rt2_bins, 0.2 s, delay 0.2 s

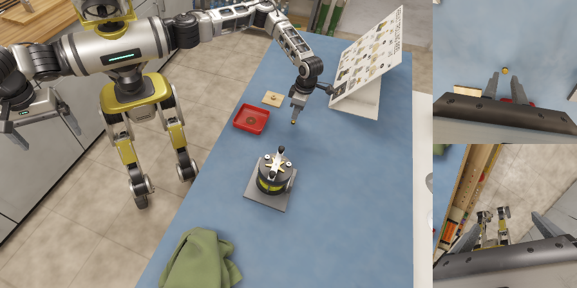R 344 -211 309, 0 0 -100, 0 -100 0, 110. L 311 553 57, 0 0 -100, 65 -76 0, 27. Base. Camera 862 25 793, -57 21 -79, 36 93 -2

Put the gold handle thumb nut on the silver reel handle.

0 128 128 128 128 128 128 0 128 128 114 128 128 128 194 128 128 128
